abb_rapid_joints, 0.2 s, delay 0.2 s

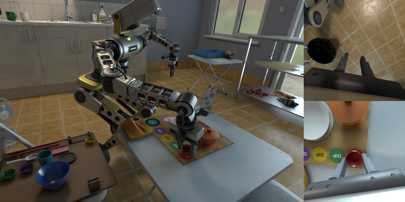R joints 75 51 -75 48 94 -82 108, 550 -436 566, 9 22 -97, 92 -40 -1, 46. L joints 47 105 -62 131 89 -73 29, 265 399 597, 0 0 -100, 0 100 0, 36. Torso joints 87. Base. Camera 605 -1009 1012, -31 86 -41, 93 35 4
T_ROB_R: MoveAbsJ [74.5,51.1,-74.6,47.8,94.1,-81.8,107.7], vmax, fine, tool0;
T_ROB_R: g_MoveTo 45.8;
T_ROB_L: MoveAbsJ [47.3,104.8,-61.5,130.7,89.0,-73.5,28.6], vmax, fine, tool0;
T_ROB_L: g_MoveTo 36.0;
Set_torso [87.3];
Set_base [0.0,0.0,0.0];

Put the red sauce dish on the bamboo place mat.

T_ROB_R: MoveAbsJ [73.3,50.7,-74.5,47.0,93.9,-80.3,107.1], vmax, fine, tool0;
T_ROB_R: g_MoveTo 57.8;
Set_base [-0.1,0.0,0.0];
